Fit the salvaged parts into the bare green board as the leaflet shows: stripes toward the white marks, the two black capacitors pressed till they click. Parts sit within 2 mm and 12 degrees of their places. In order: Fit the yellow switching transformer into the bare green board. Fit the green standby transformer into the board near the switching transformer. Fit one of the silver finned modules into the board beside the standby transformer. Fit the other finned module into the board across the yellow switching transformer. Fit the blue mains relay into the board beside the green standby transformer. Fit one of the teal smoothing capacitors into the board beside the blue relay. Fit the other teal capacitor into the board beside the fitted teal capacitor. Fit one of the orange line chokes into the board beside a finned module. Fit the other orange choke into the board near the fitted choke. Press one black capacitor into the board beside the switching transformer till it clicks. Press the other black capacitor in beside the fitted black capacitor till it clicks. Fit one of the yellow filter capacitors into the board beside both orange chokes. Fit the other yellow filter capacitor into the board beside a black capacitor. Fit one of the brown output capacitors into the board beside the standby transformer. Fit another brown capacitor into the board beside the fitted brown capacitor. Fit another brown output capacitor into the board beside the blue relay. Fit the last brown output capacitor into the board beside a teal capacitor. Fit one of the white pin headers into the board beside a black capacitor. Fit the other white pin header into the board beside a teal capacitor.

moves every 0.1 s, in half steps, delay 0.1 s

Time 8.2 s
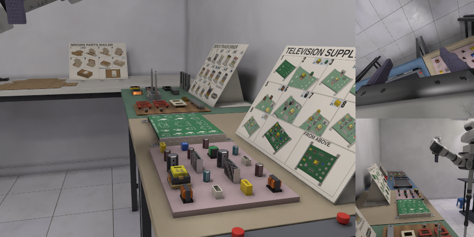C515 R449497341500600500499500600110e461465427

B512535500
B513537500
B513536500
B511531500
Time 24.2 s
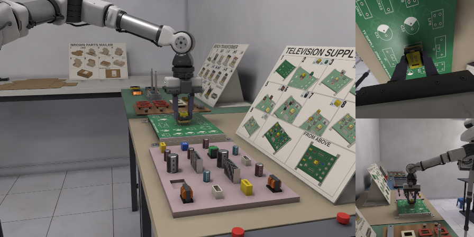C515 R506561482502600500597498523035e420477491

R500506500
R500508500
R500508500
R500506500
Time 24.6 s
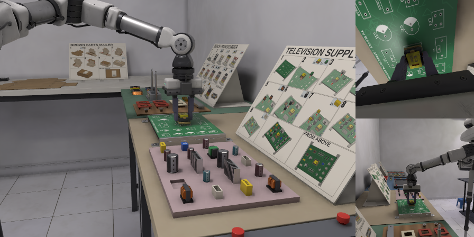C515 R506563483502600500597498523035e420478491

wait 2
R500504498500500500510
R500504498500500500509
hold
R500502500
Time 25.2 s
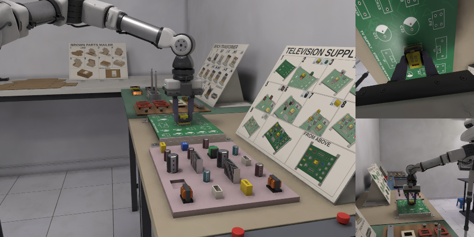C515 R506563482501600500597499523044e420478491

hold
hold
R500500500
hold
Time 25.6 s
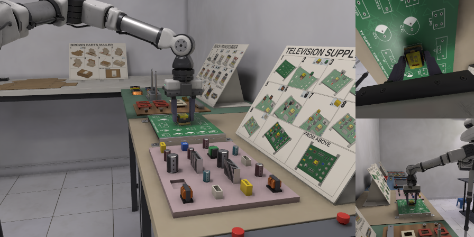C515 R506563482502600500597498523044e420478491

hold
R500488500
R501474496
R504462484
R509460469
